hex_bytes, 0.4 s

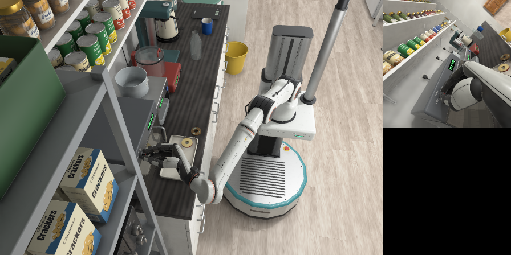R -216 984 677, -100 -1 10, 9 5 99, 6, tips 22 53 176, 31 78 178, 6 83 178, -18 74 172, -39 77 155. Camera 2177, -3 77 64, 100 4 0

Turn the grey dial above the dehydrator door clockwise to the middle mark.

7FB7E7764800800800EC67F276C82780F86A81B7FE84E818800829800801831800
